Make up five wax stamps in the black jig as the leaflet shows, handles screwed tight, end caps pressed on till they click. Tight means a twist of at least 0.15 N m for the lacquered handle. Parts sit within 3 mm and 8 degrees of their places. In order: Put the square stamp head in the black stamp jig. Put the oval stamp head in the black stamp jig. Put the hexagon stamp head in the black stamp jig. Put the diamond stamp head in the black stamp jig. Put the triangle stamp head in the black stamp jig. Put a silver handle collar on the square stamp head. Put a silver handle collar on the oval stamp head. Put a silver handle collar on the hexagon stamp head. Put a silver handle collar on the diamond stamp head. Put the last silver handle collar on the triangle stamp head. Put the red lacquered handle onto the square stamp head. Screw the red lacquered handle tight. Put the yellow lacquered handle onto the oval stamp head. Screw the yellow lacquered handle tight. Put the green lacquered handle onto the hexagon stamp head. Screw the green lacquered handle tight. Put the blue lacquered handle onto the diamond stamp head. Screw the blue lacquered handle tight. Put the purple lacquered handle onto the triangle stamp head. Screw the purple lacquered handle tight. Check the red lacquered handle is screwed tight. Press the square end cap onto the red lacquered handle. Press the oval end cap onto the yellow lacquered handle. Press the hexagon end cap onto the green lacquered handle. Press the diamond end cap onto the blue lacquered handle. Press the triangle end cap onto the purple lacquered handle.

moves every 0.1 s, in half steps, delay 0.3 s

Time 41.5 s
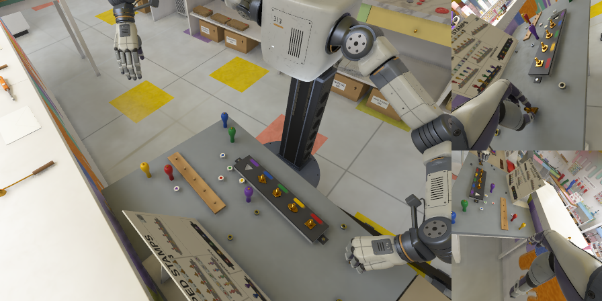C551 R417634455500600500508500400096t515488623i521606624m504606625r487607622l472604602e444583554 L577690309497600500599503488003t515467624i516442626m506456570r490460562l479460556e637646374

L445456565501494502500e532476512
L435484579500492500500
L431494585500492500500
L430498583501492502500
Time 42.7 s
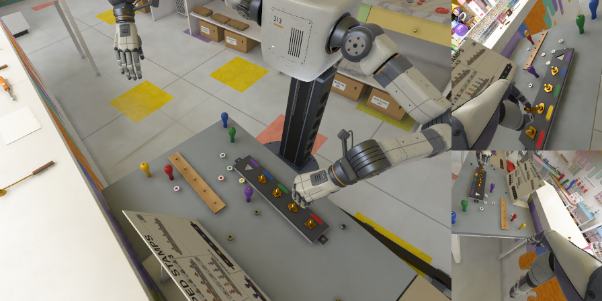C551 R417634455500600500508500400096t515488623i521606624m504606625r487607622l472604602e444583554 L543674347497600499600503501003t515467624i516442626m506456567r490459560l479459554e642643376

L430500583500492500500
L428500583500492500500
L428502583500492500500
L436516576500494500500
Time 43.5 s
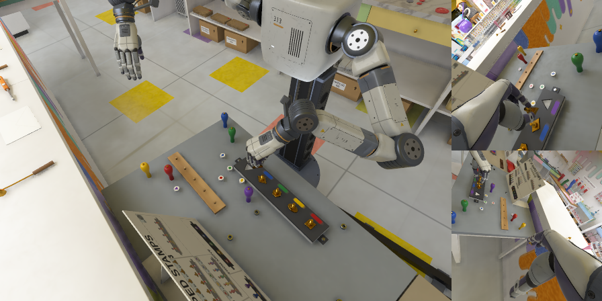C551 R417634455500600500508500400096t515488623i521606624m504606625r487607622l472604602e444583554 L514676381497600499599503511003t515467624i516442626m506456567r490459560l479459554e614662374

L500512500
L500504500
hold
hold
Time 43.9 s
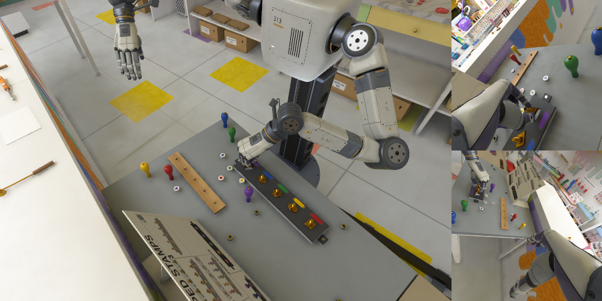C551 R417634455500600500508500400096t515488623i521606624m504606625r487607622l472604602e444583554 L509684387496600499599504513003t515467624i516442626m506456567r490459560l479459554e611667377

L500504500501496502500
L500508500503494501500
L498508501
L497506499
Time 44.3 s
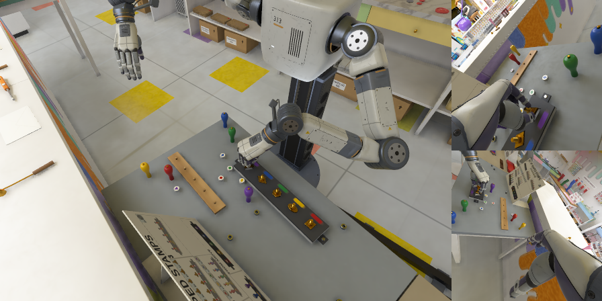C551 R417634455500600500508500400096t515488623i521606624m504606625r487607622l472604602e444583554 L509685387496600499599504513003t515467624i516442626m506456567r490459560l479459554e611667377

L500508500
L502510499
L502510499
L500508500
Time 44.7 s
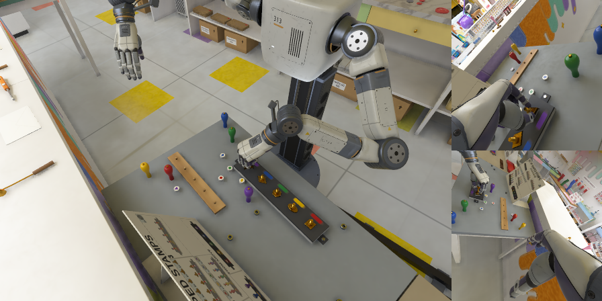C551 R417634455500600500508500400096t515488623i521606624m504606625r487607622l472604602e444583554 L509686387496600500599504515003t515467624i516442626m506456567r490459560l479459554e611668378

hold
L500502500
hold
hold
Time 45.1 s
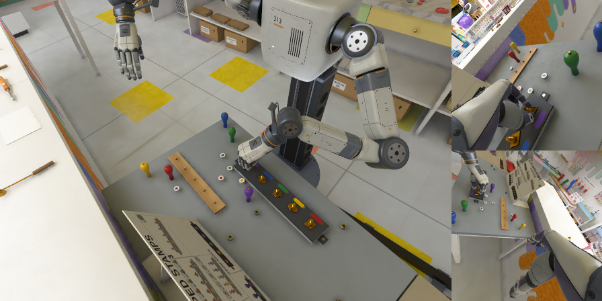C551 R417634455500600500508500400096t515488623i521606624m504606625r487607622l472604602e444583554 L509688386496600500599504515003t515467624i516442626m506456567r490459560l479459554e612669379

Lt500496499i500504499
Lt500501500i500501500
Lt500502500i500498500
Lt500504500i499496500
Lt500507500i499490499m500500502r500500502l500501501
Lm500501503r500501503
Lt500502500i500495500m500501504r500501505l500500503
Lt500499500i500499500m500501504r500501503l500500503
L498492501i500501500m500500502
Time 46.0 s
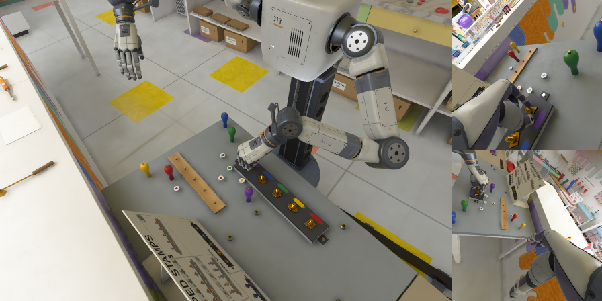C551 R417634455500600500508500400096t515488623i521606624m504606625r487607622l472604602e444583554 L509688386496600500599504515010t515471625i515438626m506456567r490459560l479459554e612669379

L498478501499500498500m500500502r499500502l500500502
L498468501500500494500m500499502
L500464500500500494500l500500501
L500472500500500494500l500501501
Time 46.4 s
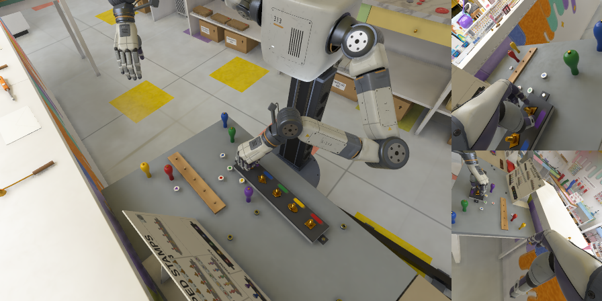C551 R417634455500600500508500400096t515488623i521606624m504606625r487607622l472604602e444583554 L509688386496600500599504515014t515474625i515433626m506457572r491460564l479460557e612669379

L500486500
hold
L500500500
Ll501500500
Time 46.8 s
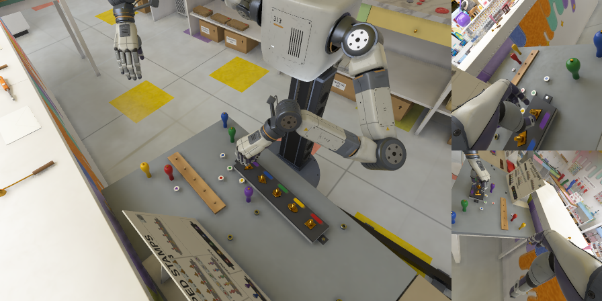C551 R417634455500600500508500400096t515488623i521606624m504606625r487607622l472604602e444583554 L509681387500600500599500516014t515473625i515433626m506457574r490460566l478460559e607666376

Lt500501500i500499500
Lt500509502i499489502
Lt500523502i499475502
Lt500533499i500469499
Lt500530497i501473496
hold
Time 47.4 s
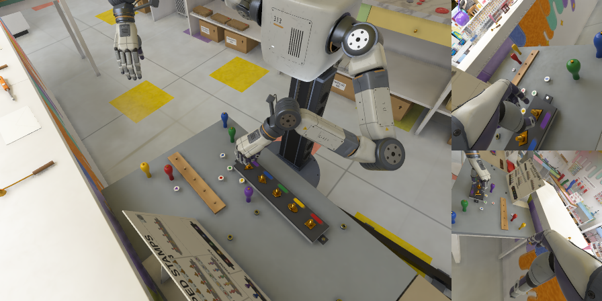C551 R417634455500600500508500400096t515488623i521606624m504606625r487607622l472604602e444583554 L509681386500600500599500515022t515478626i515426627m506456574r490460566l479461559e607666376

hold
hold
hold
L501484497t500485501i499511501
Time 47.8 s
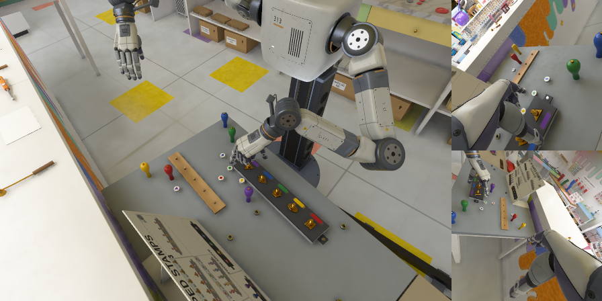C551 R417634455500600500508500400096t515488623i521606624m504606625r487607622l472604602e444583554 L509681387500600500599500515069t515510624i515396624m506456574r490460566l479461559e607666376

L505468490500498500500t500484501
L518468466500494500500t500486498i500513500
L533482444500492500500t500491493i500513489
L546494422500488500500t501489486i501514485
L551498411500486500500t501490485i501511484
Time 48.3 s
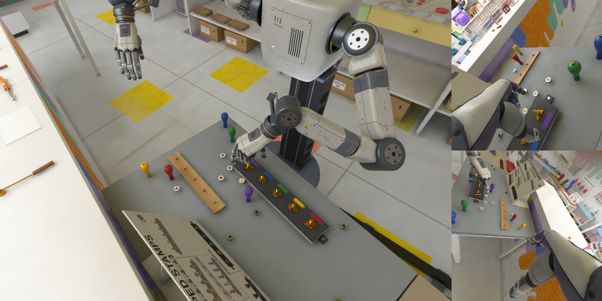C551 R417634455500600500508500400096t515488623i521606624m504606625r487607622l472604602e444583554 L509678386500600500599500516055t515500625i515404625m506456574r490460566l479461559e606665375

L553500406500484500500t501489489i501510492
L552500407500486500500t501489494i501510497
L553500406500486500500t501491498i501505500e554474504
L553500406500486500500t501497500i501505500
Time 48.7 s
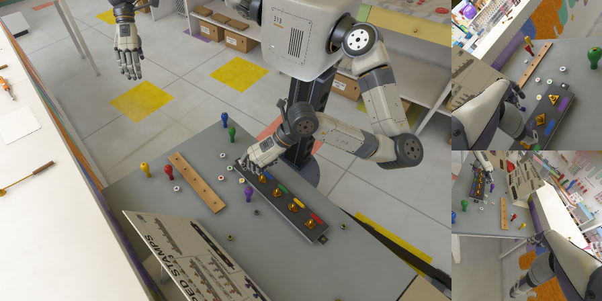C551 R417634455500600500508500400096t515488623i521606624m504606625r487607622l472604602e444583554 L518675371500600500597500524033t516486612i516421611m506456574r490460566l479461559e617659373

L553500406498484501500
L553500406498484501500t500501500
L553500406500486500500t500498500
L553500406500486500500
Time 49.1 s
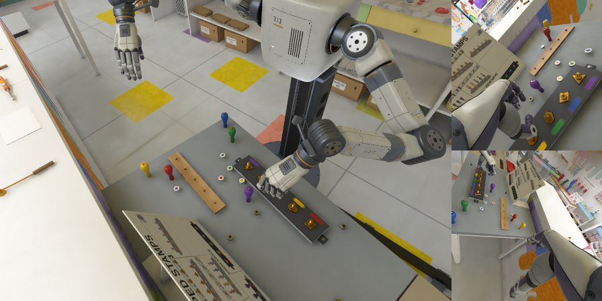C551 R417634455500600500508500400096t515488623i521606624m504606625r487607622l472604602e444584554 L529675352500600500594500534018t517476607i517430608m506456574r490460566l479461559e629653374

L552500407500484500500t500498499i501504499r500500499
L553500406500484500500i500501500r501500500
L553500406497486499500t500499500
L553500406497486499500i499498500
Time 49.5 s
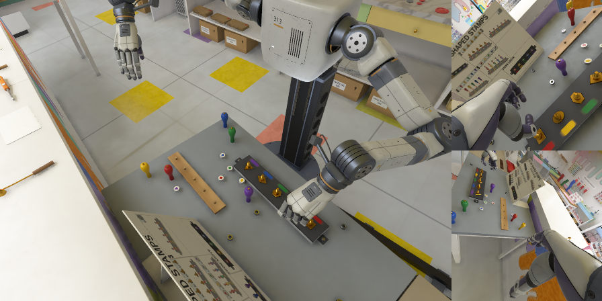C551 R417634455500600500508500400096t515488623i521606624m504606625r487607622l472604602e444584554 L541675332500600500590500544016t517475607i517432608m506456574r490460566l479461559e635648374

L552500409500486500500
L552500407500484500500r499500500
L552500409500484500500
L552504409497486499500
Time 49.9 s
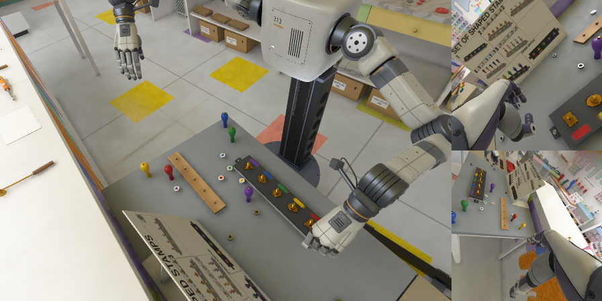C551 R417634455500600500508500400096t515488623i521606624m504606625r487607622l472604602e444584554 L552675312500600500585500553014t517474607i517433608m506456574r491460566l479461559e636645373

L553516406497486499500
L549536412497486499500
L540558428500488500500
L525574453499492498500
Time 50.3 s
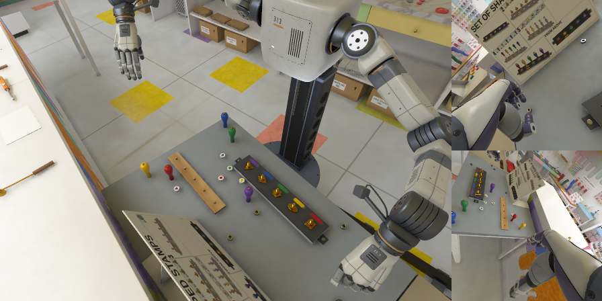C551 R417634455500600500508500400096t515488623i521606624m504606625r487607622l472604602e444583554 L562675295499600501579500561014t517473607i517432608m506456574r490460566l479461559e631644370

L512564474
L504544492497498499500
L500522500
hold
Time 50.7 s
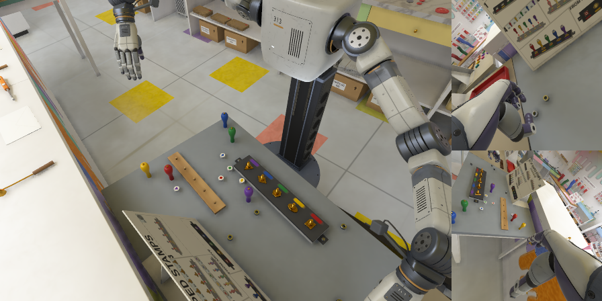C551 R417634455500600500508500400096t515488623i521606624m504606625r487607622l472604602e444583554 L572686278500600501573500568014t517473607i517432608m506456574r490460566l479461559e622646367

hold
hold
L500506500
L501514502
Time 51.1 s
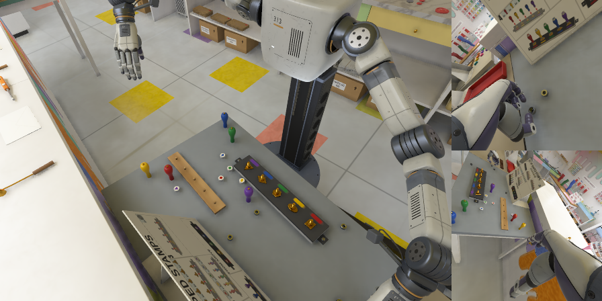C551 R417634455500600500508500400096t515488623i521606624m504606625r487607622l472604602e444583554 L573692277500600500573500569014t517473607i517432608m506456574r490460566l479461559e621648368

L501522502
L500524500
L500522500
L500516500
